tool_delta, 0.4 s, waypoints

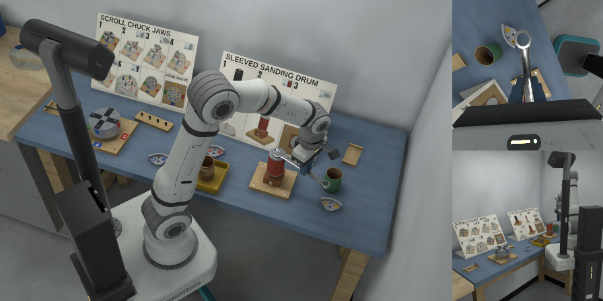R 263 1179 968, 2 100 1, -69 2 -72, 17. Base. Camera 2203, 1 75 66, 100 -1 0

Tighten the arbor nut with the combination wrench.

R485555499498500555483 B500500500
